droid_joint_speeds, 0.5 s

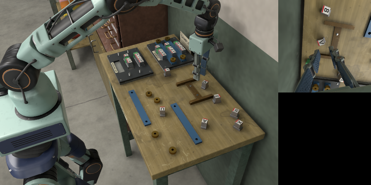R joints 15 55 29 73 -27 59 -97, 639 23 929, -1 1 -100, -91 -41 1, 30. Torso joints 409. Base. Camera 182 -706 1622, 19 71 -68, 94 -34 -9

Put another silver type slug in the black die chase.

[0.01, 0.09, -0.01, -0.14, -0.02, 0.05, -0.11, 0.78, 0.000, 0.000, 0.000, 0.000]
